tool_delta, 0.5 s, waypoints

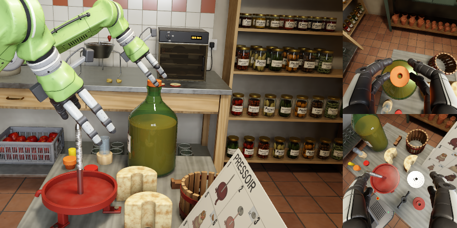R -174 253 695, 34 85 40, 67 8 -74, 126, tips 18 -74 147, 18 74 147, -18 74 147, -18 -74 147. L -33 235 1098, 62 77 15, 23 0 -97, 32, tips 18 24 146, 18 -24 146, -18 -27 147, -18 28 148. Camera 564, 2 31 95, 100 -5 0

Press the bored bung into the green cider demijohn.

R500500499500500500500 L488500515500500500501t500500500i500500500m500538483r500461482
